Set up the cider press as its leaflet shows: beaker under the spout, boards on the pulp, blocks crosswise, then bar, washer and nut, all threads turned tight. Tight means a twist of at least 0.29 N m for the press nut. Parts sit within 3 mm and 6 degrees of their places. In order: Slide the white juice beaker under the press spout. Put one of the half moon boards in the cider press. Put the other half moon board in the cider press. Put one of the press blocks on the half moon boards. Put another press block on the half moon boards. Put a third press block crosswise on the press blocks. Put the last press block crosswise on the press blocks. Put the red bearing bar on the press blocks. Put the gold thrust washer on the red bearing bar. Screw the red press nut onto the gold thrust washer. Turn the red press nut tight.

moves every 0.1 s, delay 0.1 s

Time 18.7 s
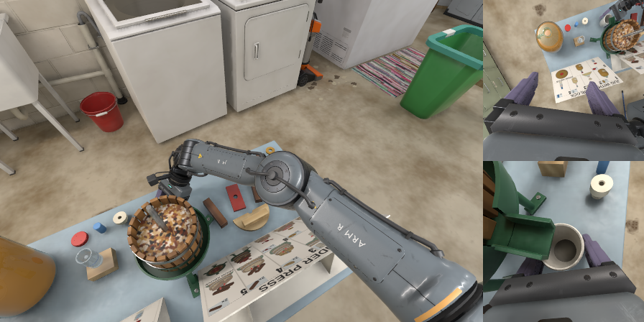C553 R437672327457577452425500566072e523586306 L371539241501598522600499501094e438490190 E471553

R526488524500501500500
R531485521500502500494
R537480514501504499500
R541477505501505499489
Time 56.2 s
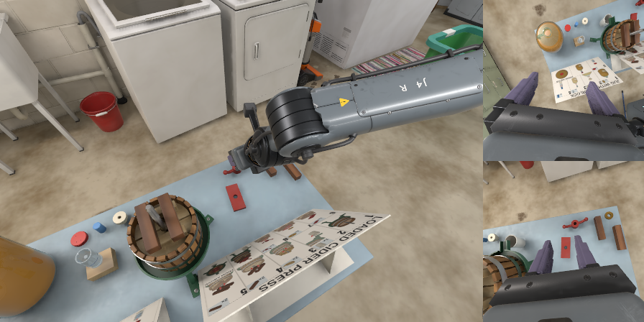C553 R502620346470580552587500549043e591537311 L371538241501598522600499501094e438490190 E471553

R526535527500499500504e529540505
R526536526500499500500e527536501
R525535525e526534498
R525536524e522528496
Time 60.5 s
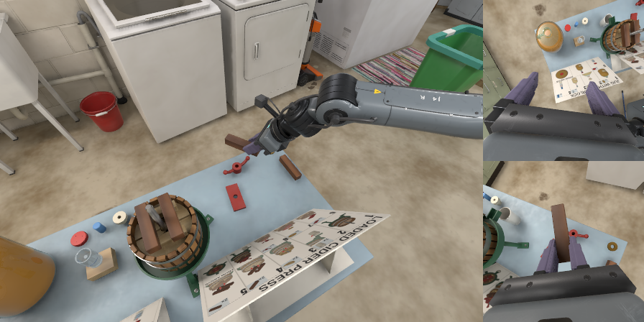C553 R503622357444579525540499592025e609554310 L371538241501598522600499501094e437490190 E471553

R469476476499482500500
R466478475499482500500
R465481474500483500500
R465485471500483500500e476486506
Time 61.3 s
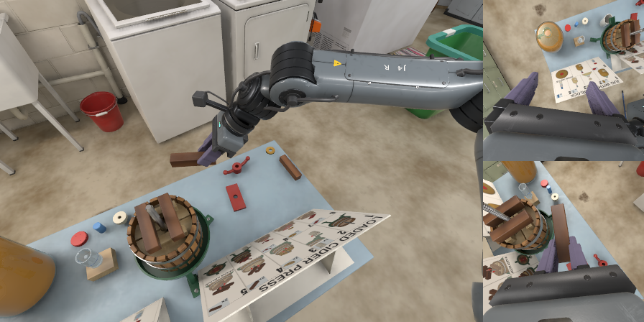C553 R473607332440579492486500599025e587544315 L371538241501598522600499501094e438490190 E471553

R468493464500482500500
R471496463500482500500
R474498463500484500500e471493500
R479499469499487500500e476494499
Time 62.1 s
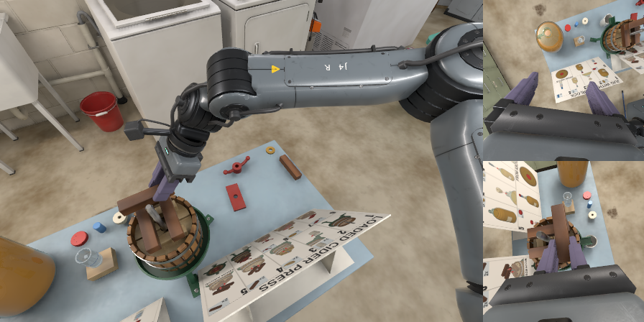C553 R455605309447580471452500588025e568540316 L371538241501598522600499501094e437490190 E471553

hold
R501501499
R503507496
R504513493
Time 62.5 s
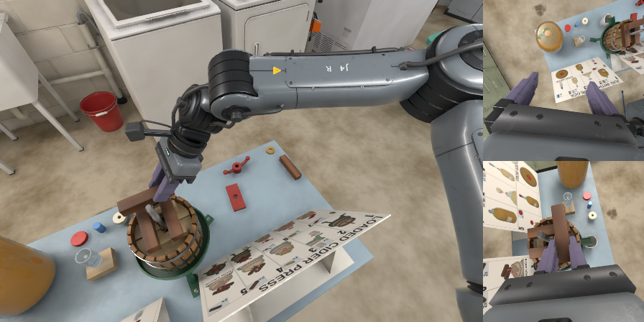C553 R456606308446579471452500588025e569541316 L371538241501598522600499501094e437490190 E471553

R503513495500501500500
R502510497500501500510
R501506499
hold
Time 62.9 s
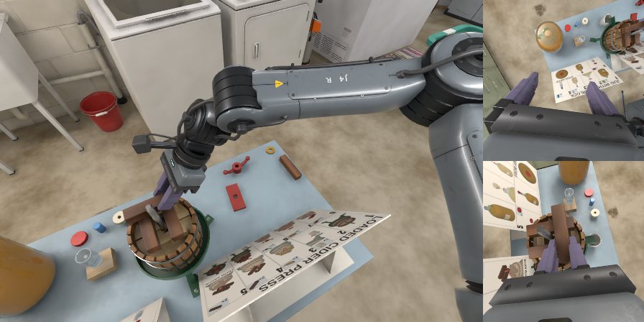C553 R457611307446579471453500588025e570543317 L371538241501598522600499501094e437490190 E471553

hold
hold
hold
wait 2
R506488503
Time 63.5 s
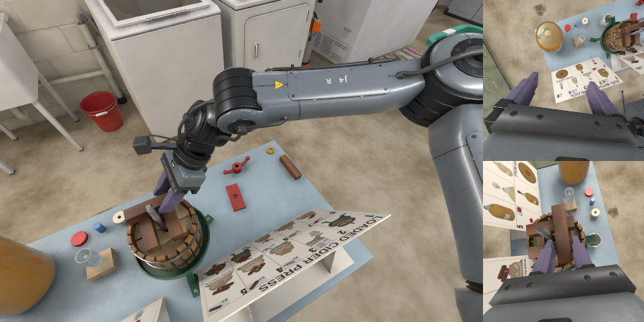C553 R457611307446579471453500588035e570543317 L371538241501598522600499501094e437490190 E471553

R513477508500501500500
R523480515500506499500
R532491520500511499503
R536503524500515500500
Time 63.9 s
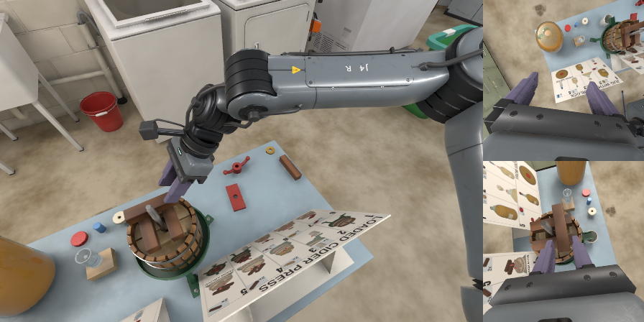C553 R465603311445580475459500591035e581541315 L371538241501598522600499501094e438490190 E471553

R536513525500517500500e540509495
R536519524500517500500e538512494
R536519524500518500505e536515493
R536521524500518499500e533515492
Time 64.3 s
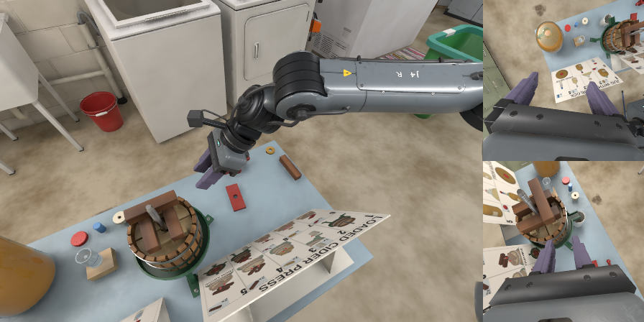C553 R481609322440579490483500599040e598547313 L371538241501598522600499501094e438490190 E471553

R535522524500517500500e530513490
R534524524500518500500e528515490
R534525523500518500504
R533527522500518499500
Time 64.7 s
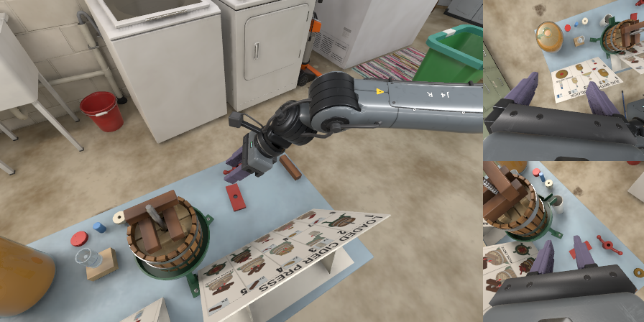C553 R497620333440579507511500599044e612554308 L371538241501598522600499501094e438490190 E471553

R533527522500518499500
R533527522500518500500
R534527522500518500500
R534527522500518500500
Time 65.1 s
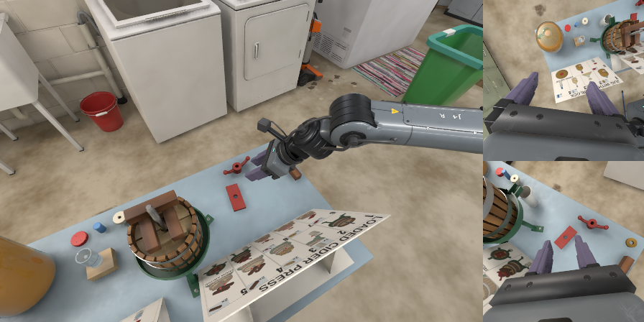C553 R512632343444580523538500592044e621561304 L371538241501598522600499501094e438490190 E471553

R534526522500518500503
R535525522501517499500e511508491
R536525523501518499500e511507491
R536524523500518500500e510508491
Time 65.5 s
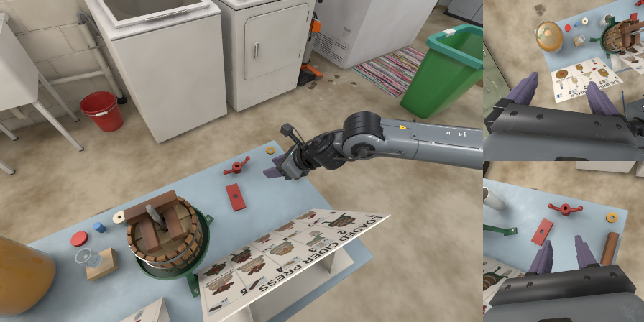C553 R527643353453580537562500579044e627566299 L371538241501598522600499501094e438490190 E471553

R536524522500518500500
R536523522500518500500
R535522521500517500500
R529518517500514500500
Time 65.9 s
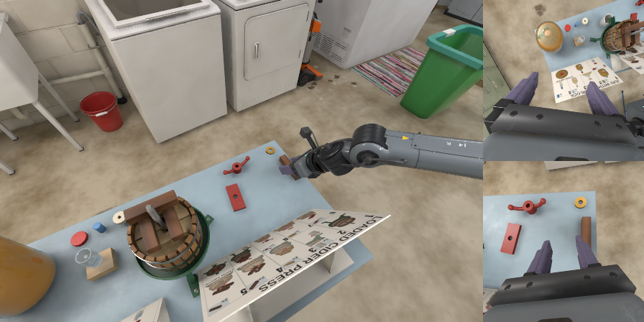C553 R543654363465580549581500558047e630570297 L371538241501598522600499501094e438490190 E471553

R521513512500510500500
R511507507
hold
hold
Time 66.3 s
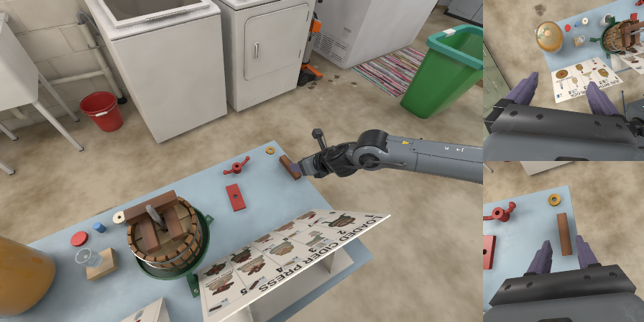C553 R551659368471580552588500548047e630571296 L371538241501598522600499501094e438490190 E471553

R499500499500501500500
hold
hold
R499510502
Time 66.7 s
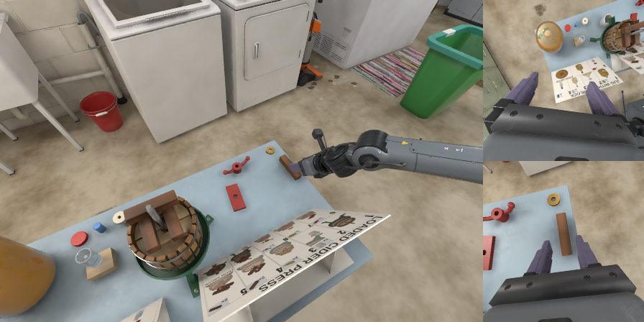C553 R551659368471580553588500547047e630571296 L371538241501598522600499501094e438490190 E471553

R497520505
R497524505
R498523504
R499519502
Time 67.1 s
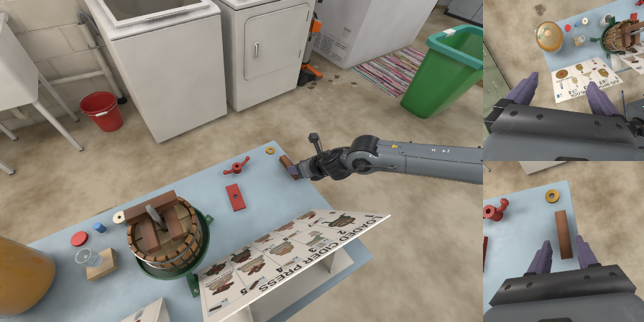C553 R550668370472580552588500547047e625573301 L371538241501598522600499501094e438490190 E471553

R499514501e496507503
R500507500e500506500
R500502500
hold
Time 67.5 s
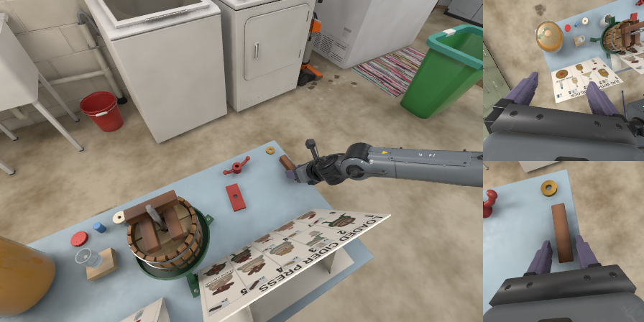C553 R550673370471580553588500547047e624574301 L371538241501598522600499501094e437490189 E471553

R500500500500500500460
R500500500500500500460
R500500500500500500460
hold
hold
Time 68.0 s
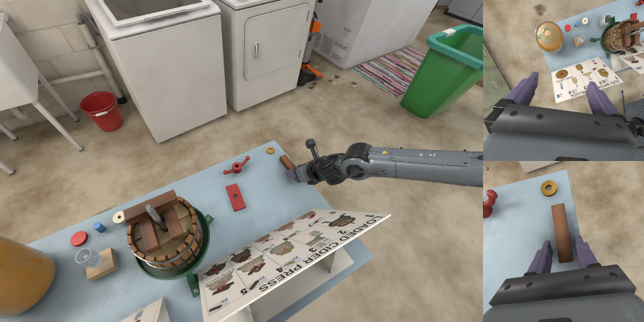C553 R550672370471580553588500547032e624574301 L371538241501598522600499501094e437490189 E471553

R500500500500500500468
hold
hold
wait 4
R500486499500499500500
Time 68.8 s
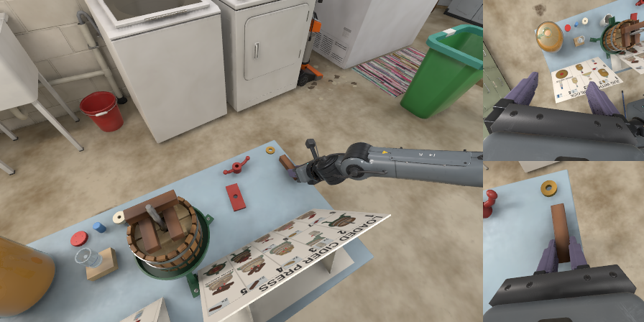C553 R550672370471580553588500547025e624574301 L371538241501598522600499501094e437490189 E471553

R498471497500498500500
R491464489500494500500
R482463479500489500500
R476464471500485499500
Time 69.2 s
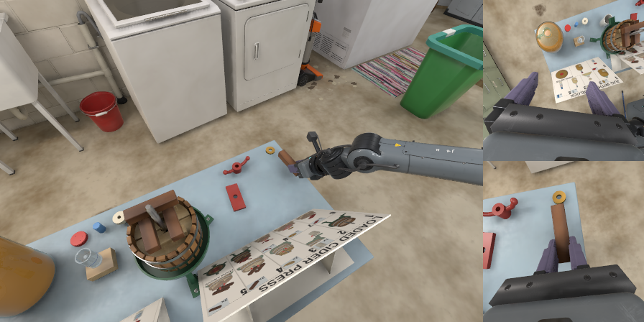C553 R545658365466580550583500556025e629572297 L371538241501598522600499501094e437490189 E471553

R473466468500483500500
R471468466500482500500
R472469465500482500500
R471468465500482500500
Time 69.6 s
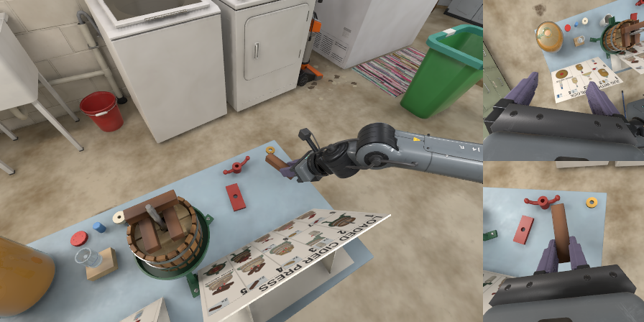C553 R533643350455580540565499576025e632569294 L371538241501598522600499501094e437490189 E471553

R471468465499482500500e495489504
R471468465499481500500
R471469465500481500500
R471470464500482500500
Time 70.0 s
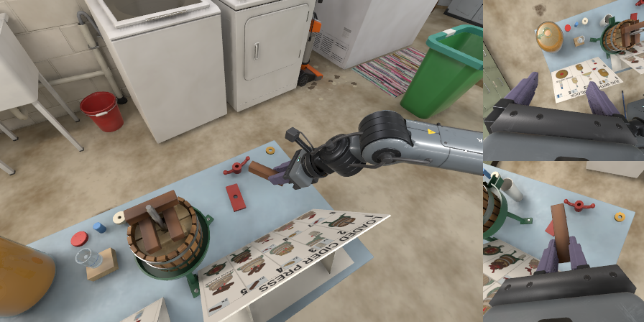C553 R521629334446580525542499591025e630565296 L371538241501598522600499501094e438490190 E471553

R470470465499482500500
R469471465499482500500
R468472465500482500500e480481515
R468474465500482500500e477479515
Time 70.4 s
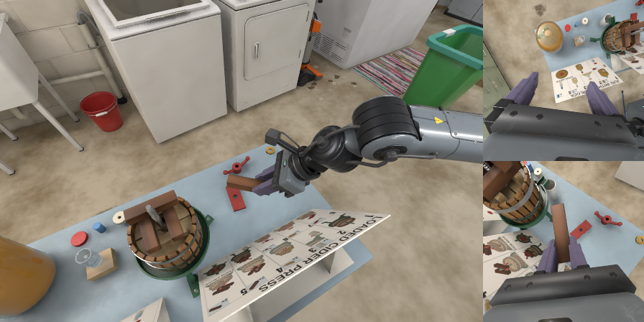C553 R507616318441580510515499599025e622558302 L371539241501598522600499501094e438490190 E471553

R467475465500481500500e473479515
R464478465499481501500e468480515
R461482467499482501500
R460487471500482500500
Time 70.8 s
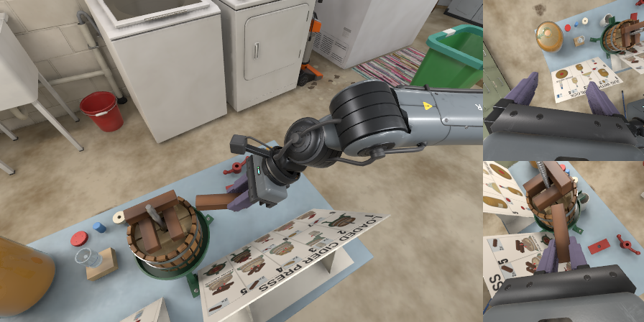C553 R491606303441580492487500599025e607549310 L371538241501598522600499501094e437490190 E471553

R458490475500482500500
R456495481500483500500
R456499487500483501500e452492511
R463503492499486501500e459494507
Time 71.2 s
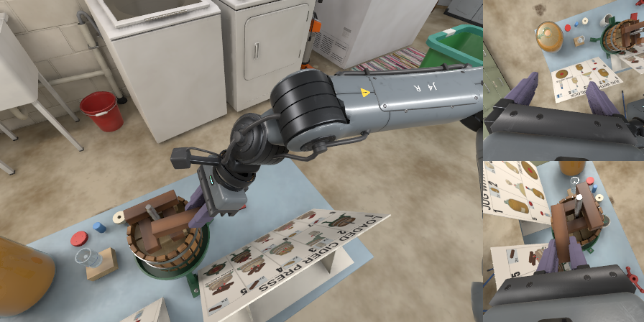C553 R472604294446581476460500592025e585544316 L371538241501598522600499501094e438490190 E471553

R473504497500490501500
R486503499500495500500
R496501500500499500500
hold
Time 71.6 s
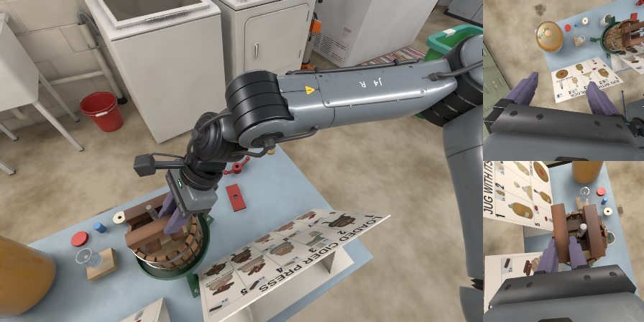C553 R464605292448580471451500587025e576543317 L371539241501598522600499501094e438490190 E471553

hold
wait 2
R500500501
hold
hold
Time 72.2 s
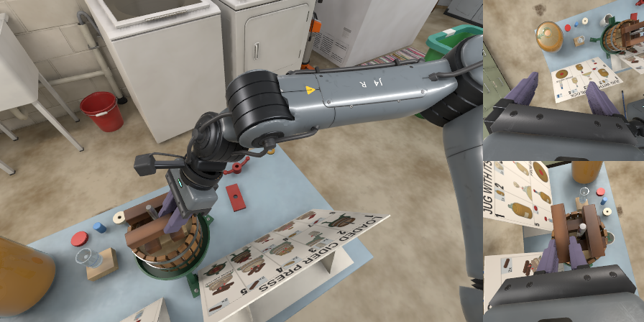C553 R464605293448580471452500587025e577543317 L371539241501598522600499501094e438490190 E471553

hold
R499507504
R497513508
R497514506
R498511503500500500510
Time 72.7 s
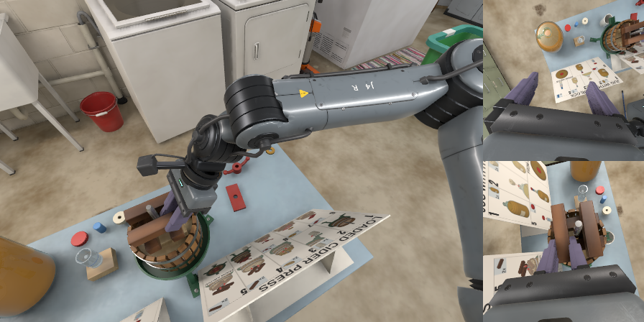C553 R464610295448580471451500587025e575546318 L371539241501598522600499501094e438490190 E471553

hold
R500501500
hold
hold
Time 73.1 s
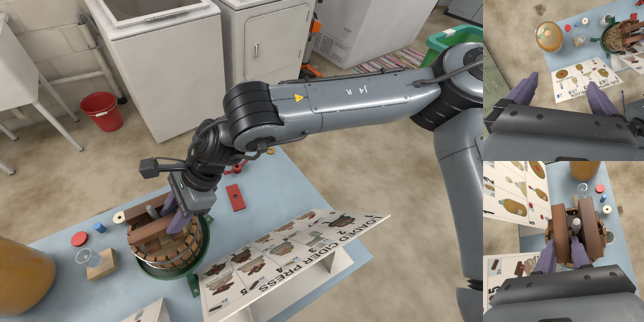C553 R463611295448580471452500587035e575546318 L371539241501598522600499501094e438490190 E471553

hold
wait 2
R505488503
R512478507500502500503
R522481515500508500500
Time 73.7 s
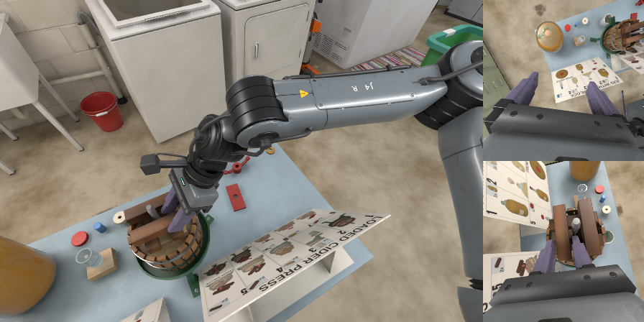C553 R466606297447580472453500588035e579545317 L371539241501598522600499501094e438490190 E471553

R529489520500515500510
R532502527500521500500
R531512533500525500520e536509492
R528516537500527499500e530508492
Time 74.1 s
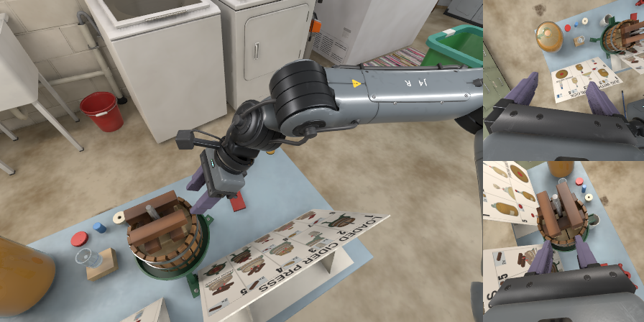C553 R479606309441580489482500598056e595547314 L371539241501598522600499501094e438490190 E471553

R525515539500528499505
R520521536500528500500
R515528531500527500503
R511534526500527499500
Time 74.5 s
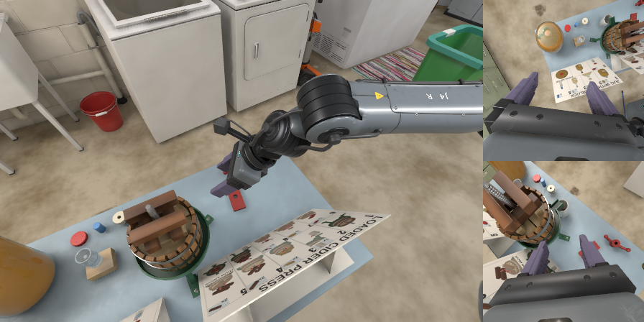C553 R489616325442580514524501597064e603552313 L371538241501598522600499501094e437490189 E471553

R509538523501527499500
R507541521501527500500e482510509
R506542519500528500500e478508510
R505543518500528500500
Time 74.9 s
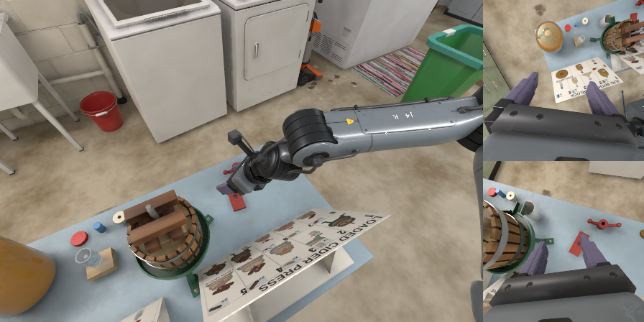C553 R492633335454581536562500578064e596557316 L371538241501598522600499501094e438490190 E471553

R505545516500527499503
R505546515500527499500
R504544514501526500500
R503536510501521500500
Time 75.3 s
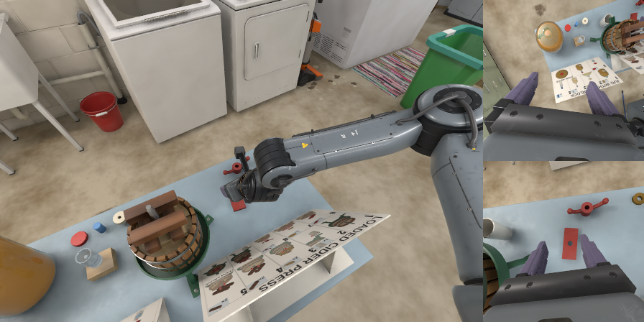C553 R495653342473581552589500546067e580565321 L371538241501598522600499501094e438490190 E471553

R502526507500515500500
R501513504500508500500
hold
hold
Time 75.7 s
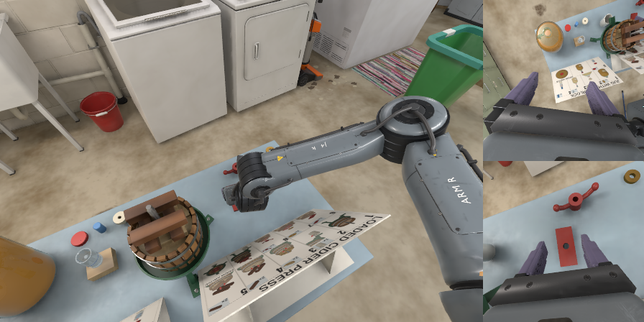C553 R495660344480581556594500533067e574570321 L371538241501598522600499501094e438490190 E471553

hold
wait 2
R499511502e496502501
R499521504
R498524505
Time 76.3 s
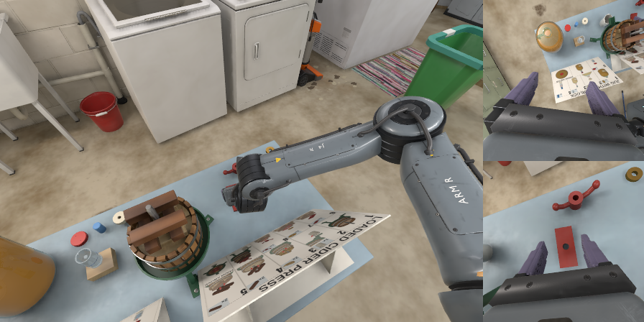C553 R495665345480581555594500533067e573571322 L371538241501598522600499501094e438490190 E471553

R498523504
R499520502
R501515501
R501507500
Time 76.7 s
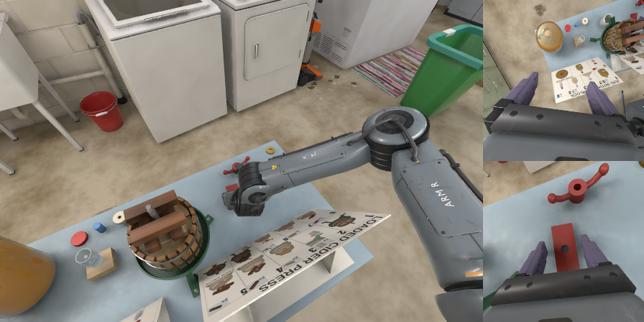C553 R495674346480581555594500533067e571576321 L371538241501598522600499501094e438490190 E471553

R500502500
hold
R500500500500500500460
R500500500500500500460
R500500500500500500460
hold
